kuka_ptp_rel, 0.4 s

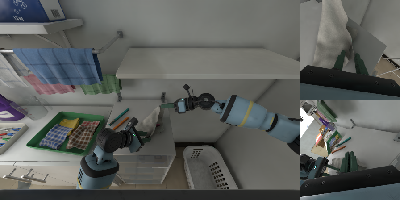R joints 86 47 -83 98 -56 27 -26, 539 -76 992, 26 87 -41, 77 -44 -45, 2. L joints 19 1 -20 126 28 -86 151, 403 19 902, 39 -63 -67, -85 -52 -1, 29. Torso joints 473. Base. Head 0 43. Camera 151 0 1398, 73 0 -68, 0 -100 0

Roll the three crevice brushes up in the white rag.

R: GRIP(5.5)
L: PTP_REL {A1 -0.48, A2 0.14, A3 -0.01, A4 -0.45, A5 0.02, A6 0.84, A7 -0.47}
